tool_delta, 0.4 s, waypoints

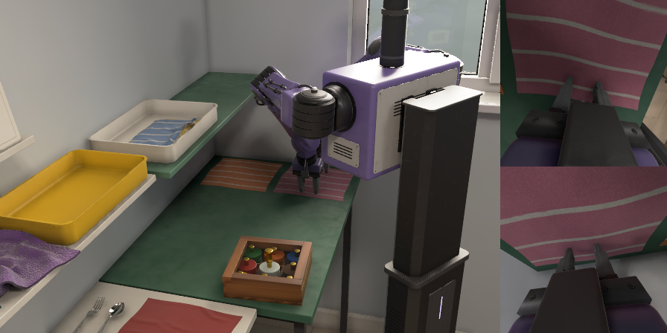R 232 908 1984, 12 94 33, -94 0 34, 40. L 176 913 1825, 9 97 23, 94 0 -35, 40. Base. Camera 1709, -1 41 91, 100 3 0

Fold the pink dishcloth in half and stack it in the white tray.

R500500505 L499500502501501500501 B500500500
